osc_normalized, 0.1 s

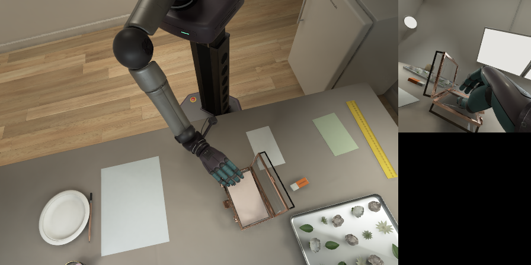R 449 466 60, 6 83 -55, 29 51 81, 15, tips 15 31 125, 21 61 126, 4 61 125, -12 61 121, -27 63 109. Camera 654 551 829, -32 -33 -89, -55 83 -11

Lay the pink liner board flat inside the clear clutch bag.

[-0.028, -0.036, 0.092, 0.001, 0.014, -0.002, 0.68, 0.000, 0.000, 0.000, 0.000, 0.000, 0.000, 0.000, 0.000, 0.000, 0.000, 0.000, 0.000, 0.000, 0.000, 0.000]
